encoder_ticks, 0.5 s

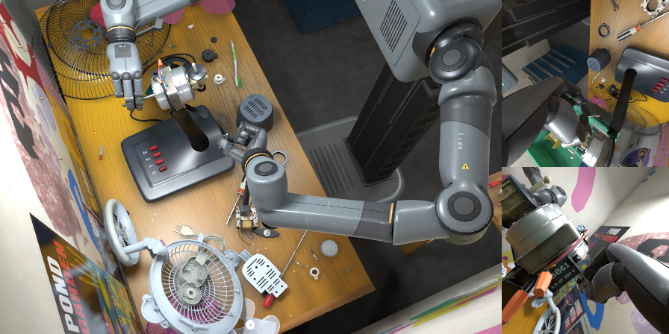R joints 56 22 -25 38 -64 68 87, 706 -15 385, 18 61 -77, 8 77 63, 0, tips 17 41 122, 24 50 124, 6 51 123, -14 43 56. L joints 52 80 -67 99 -33 57 -18, 537 124 385, 53 -79 -30, 78 32 54, 0, tips 17 -38 107, 24 -51 109, 6 -45 65, -13 -42 58. Torso joints 769. Base. Camera 676 587 1384, -16 -35 -93, -94 33 4
2684,2300,1767,2477,1321,2827,3038,0,17,41,122,24,50,124,6,51,123,-14,43,56,2645,2955,1281,3177,1671,2694,1844,0,17,-38,107,24,-51,109,6,-45,65,-13,-42,58,769,0,0,2048

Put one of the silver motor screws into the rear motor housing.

2686,2304,1768,2484,1321,2826,3043,0,22,69,107,23,38,118,6,43,118,-13,42,56,2763,2833,1307,3028,1542,2884,1566,0,18,-40,106,24,-47,107,6,-45,65,-13,-42,58,770,0,0,2048
